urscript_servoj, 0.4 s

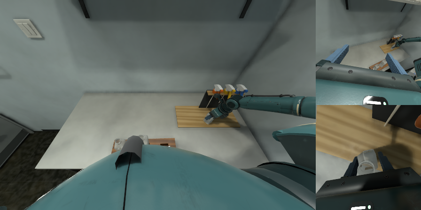R joints 68 73 -108 90 80 -34 3, 429 -438 69, 27 9 -96, 33 -94 1, 56. L joints 29 68 41 107 -66 101 -12, 343 399 619, 65 -63 -42, -70 -71 -2, 110. Torso joints 490. Base. Head -11 50. Camera 105 -15 654, 64 -13 -76, -19 -98 0
servoj([1.1877, 1.2740, -1.8876, 1.5681, 1.4036, -0.6000, 0.0454]) # right
rq_move(126) # right
servoj([0.5065, 1.1894, 0.7159, 1.8641, -1.1470, 1.7616, -0.2033]) # left
rq_move(0) # left
set_torso([0.490])
set_base([0.000, 0.000, 0.0000])
set_head([-0.1955, 0.8655])

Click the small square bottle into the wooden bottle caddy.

servoj([1.1870, 1.2724, -1.8863, 1.5684, 1.4016, -0.6012, 0.0477]) # right
rq_move(177) # right
set_base([0.000, 0.000, -0.0001])
